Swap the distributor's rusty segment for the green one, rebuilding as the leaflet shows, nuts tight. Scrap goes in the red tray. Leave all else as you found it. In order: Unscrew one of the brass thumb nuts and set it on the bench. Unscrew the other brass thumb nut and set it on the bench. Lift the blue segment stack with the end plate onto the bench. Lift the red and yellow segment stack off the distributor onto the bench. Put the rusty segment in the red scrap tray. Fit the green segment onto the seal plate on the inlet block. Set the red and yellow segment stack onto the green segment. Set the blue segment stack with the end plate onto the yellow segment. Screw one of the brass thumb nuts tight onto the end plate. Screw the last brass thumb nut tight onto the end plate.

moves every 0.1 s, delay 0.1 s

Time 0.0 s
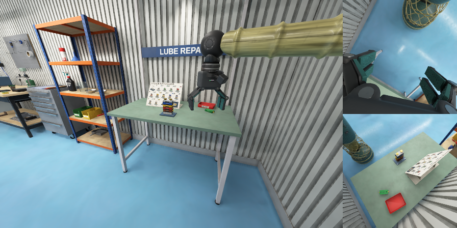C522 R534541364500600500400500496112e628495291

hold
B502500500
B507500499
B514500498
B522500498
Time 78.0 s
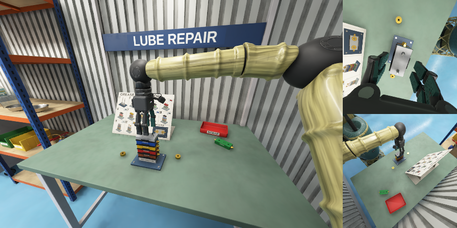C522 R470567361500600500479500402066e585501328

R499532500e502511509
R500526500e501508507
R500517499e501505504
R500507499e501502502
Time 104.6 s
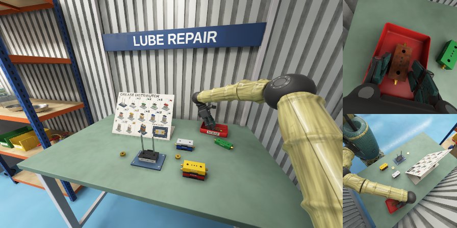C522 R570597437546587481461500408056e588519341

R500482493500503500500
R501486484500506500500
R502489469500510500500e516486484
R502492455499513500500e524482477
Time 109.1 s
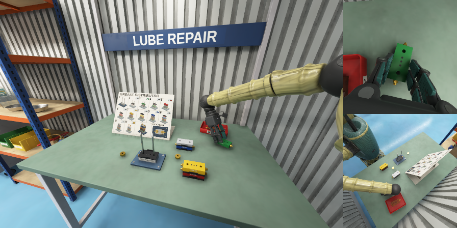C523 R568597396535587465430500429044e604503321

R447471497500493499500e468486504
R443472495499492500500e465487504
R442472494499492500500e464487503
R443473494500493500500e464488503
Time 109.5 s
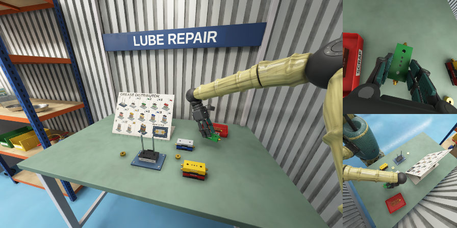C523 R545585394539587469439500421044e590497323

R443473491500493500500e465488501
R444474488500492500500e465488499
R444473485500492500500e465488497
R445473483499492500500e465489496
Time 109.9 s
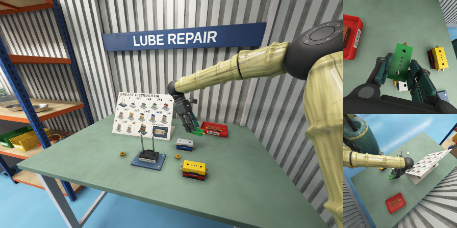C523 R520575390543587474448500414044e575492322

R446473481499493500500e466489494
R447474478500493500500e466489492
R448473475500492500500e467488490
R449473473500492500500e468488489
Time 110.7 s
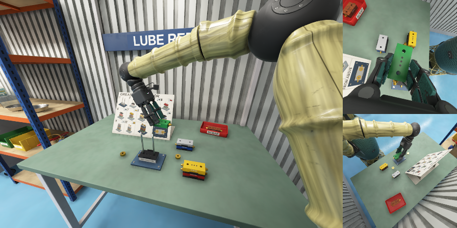C523 R475555368548587485470501405044e546483314

R475507486500494500500
R488512493500496500500
R496509498
R499504500500499500500
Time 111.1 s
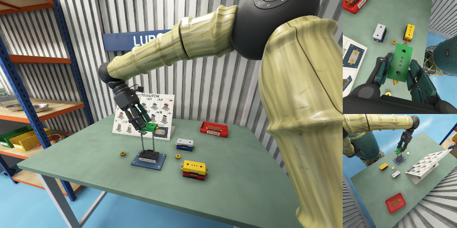C522 R466558362549587489478500402044e541484314

hold
hold
hold
hold
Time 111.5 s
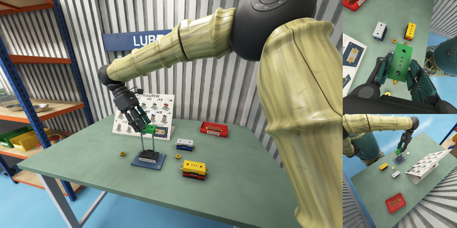C523 R465559363549587490479500402044e541484314

R500502499
R501506499
R501507499
R500505500
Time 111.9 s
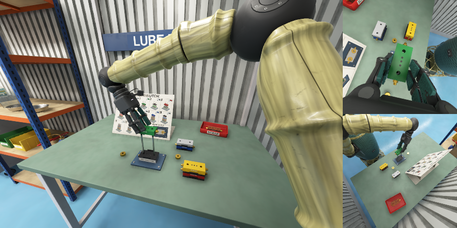C523 R466562362549587490479500402044e541484314

R499502500
hold
hold
hold
R500504499
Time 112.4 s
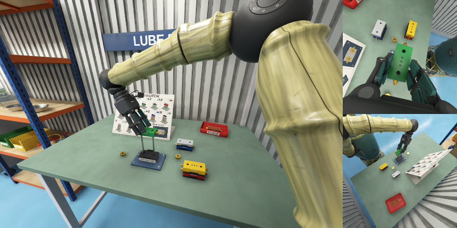C523 R466563362549587490479500402044e541485315

R500512500
R500520500499500499500e498507509
R499525500e498509510
R499530499e496509510
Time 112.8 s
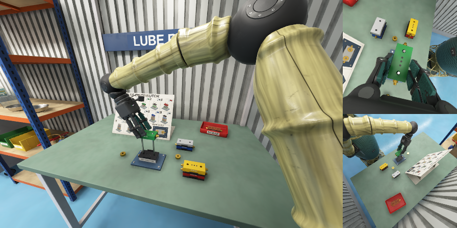C522 R466570362549586489479500402044e540487318

R499531499e496509509
R500531499e495509509
R499531500e495510510
R499525500
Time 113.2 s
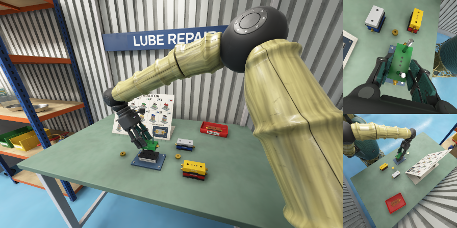C523 R466584362549586489479500402044e538491322

R500517499
R500510499
R500507499
R499503500
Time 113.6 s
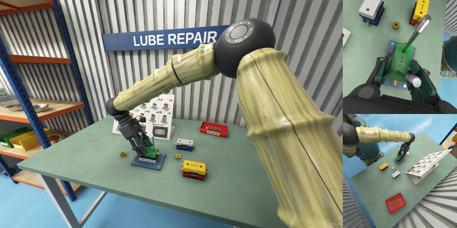C522 R466592362549586489479500402044e537493324

hold
R500499500500500500500
hold
R500501500500500500516
hold
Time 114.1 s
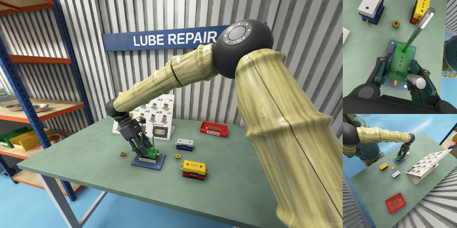C522 R466593363549586489479500402044e537493324

hold
hold
hold
hold
R500492500
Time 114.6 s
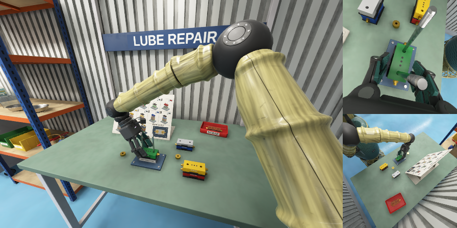C522 R466593363549586489479500402060e537494324

R500482500
R500470499e507491492
R500462499e508490490
R501457501e507488487
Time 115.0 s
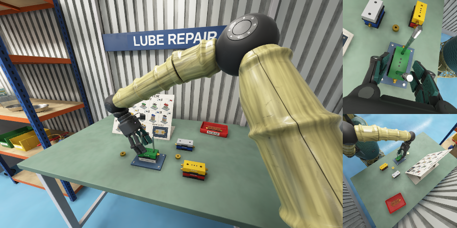C522 R466584362549587489479500402060e539490321

R500456500e505488486
R500459500e503489488
R501464500500500500506e504490489
R506473498500500502500e511491491
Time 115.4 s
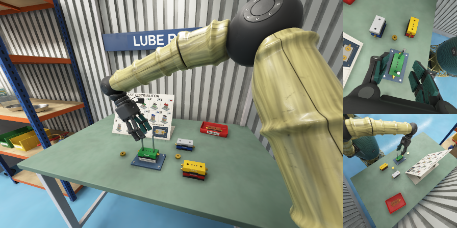C522 R466563363549587489479500402063e541485315

R514482495501500504500e523491491
R528490490502500506500e541489489
R541497485502501509500e557489485
R549501482502501510500e568492482
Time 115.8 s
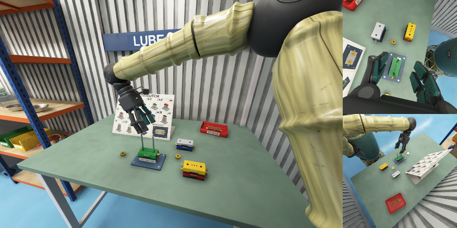C523 R475559359542590491479500402066e559480310

R552505481502500510500e571497482
R552508481502500509500e572501480
R551511481502500509500e571506479
R550516481502500510500e571512479
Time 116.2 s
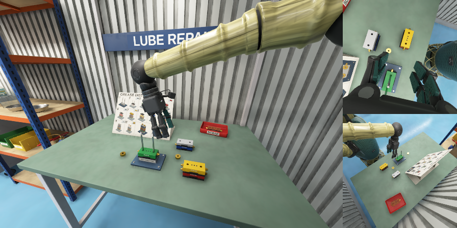C522 R500562350526596495479501402066e590480302

R548522482502500511500e570518480
R542530485502501511500e565523484
R535537487502500511500e558527488
R524538491501500509500e544525494
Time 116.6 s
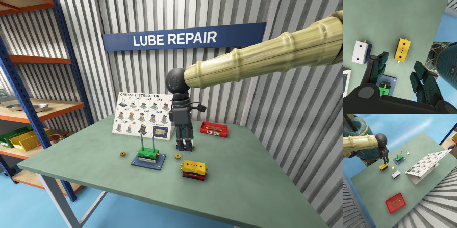C522 R517573344512599498478500402066e618490295

R513534495501500507500e529521500
R505526498501500505500
R502517499501500503500
R500509499
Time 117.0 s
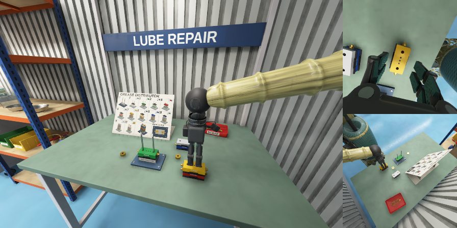C523 R522587342501600499479500402066e627497295

R499504500500500501500
hold
hold
R500500500
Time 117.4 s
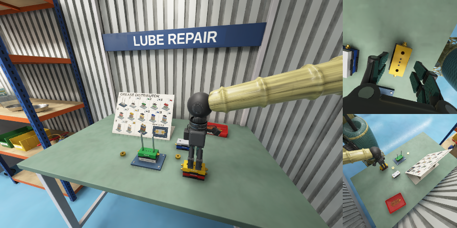C522 R522588342500600500479500402066e627497296

hold
R500502500
R500510499
R500520500
R500529500e498507512
